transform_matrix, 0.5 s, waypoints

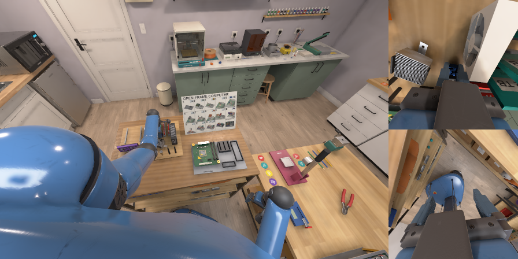R 300 -240 955, 0 0 -100, -26 -97 0, 94. L 561 477 882, 0 0 -100, 90 44 0, 21. Base. Head 20 52. Camera 101 26 1703, 58 21 -79, 34 -94 0
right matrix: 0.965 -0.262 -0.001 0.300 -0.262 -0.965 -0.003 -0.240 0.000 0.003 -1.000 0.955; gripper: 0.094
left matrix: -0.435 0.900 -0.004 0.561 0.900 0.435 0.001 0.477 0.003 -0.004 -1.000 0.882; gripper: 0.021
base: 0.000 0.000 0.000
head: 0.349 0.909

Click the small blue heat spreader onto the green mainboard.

left matrix: -0.434 0.901 -0.004 0.559 0.901 0.434 0.001 0.467 0.003 -0.003 -1.000 0.949; gripper: 0.000
head: 0.347 0.909
